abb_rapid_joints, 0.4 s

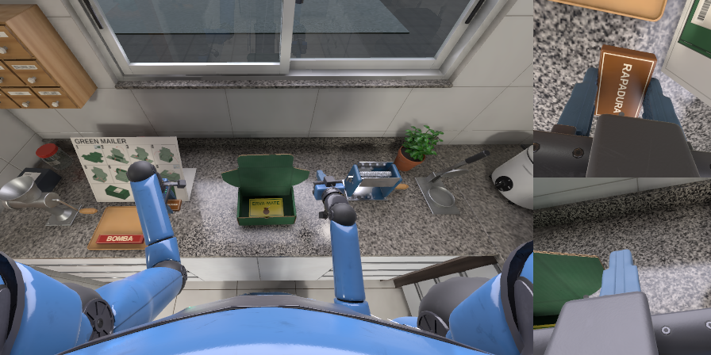R joints 2 -13 119 10 -38 -9, 556 -211 203, 92 7 -37, 7 -100 -2, 0. L joints 22 13 99 0 -110 68, 482 375 115, 3 1 -100, 100 0 3, 47. Torso joints 836. Base. Head -1 56. Camera 102 -1 850, 57 -1 -82, -1 -100 0
T_ROB_R: MoveAbsJ [2.3,-13.2,118.7,9.9,-38.0,-9.3], vmax, fine, tool0;
T_ROB_R: g_MoveTo 0.0;
T_ROB_L: MoveAbsJ [21.8,12.9,99.0,0.2,-110.3,68.2], vmax, fine, tool0;
T_ROB_L: g_MoveTo 47.2;
Set_torso [835.6];
Set_base [0.0,0.0,0.0];
Set_head [-0.8,55.5];

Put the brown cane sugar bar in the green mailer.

T_ROB_R: MoveAbsJ [2.4,-13.1,118.6,10.1,-38.1,-9.5], vmax, fine, tool0;
T_ROB_R: g_MoveTo 0.1;
T_ROB_L: MoveAbsJ [6.7,9.3,104.1,0.4,-110.4,83.7], vmax, fine, tool0;
T_ROB_L: g_MoveTo 41.3;
Set_base [-0.1,-0.1,0.0];
